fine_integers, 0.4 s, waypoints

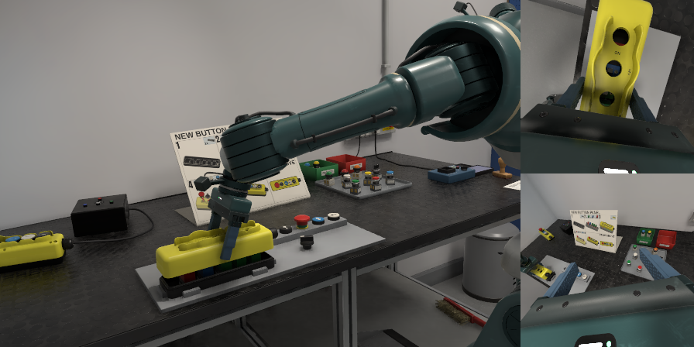R 427 -273 435, 82 35 -44, 39 -92 -1, 110. L 477 407 78, 6 36 -93, 99 -15 0, 74. Base. Camera -307 857 459, 78 -58 -24, -60 -79 -7
42748,-27324,43487,-24500,-4921,-15200,11000,47670,40666,7811,-21832,-18727,-4115,7418,0,0,0

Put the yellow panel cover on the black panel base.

42798,-27350,43457,-24510,-4916,-15196,11000,47650,40647,6769,-21841,-18715,-4110,6356,-14,22,1
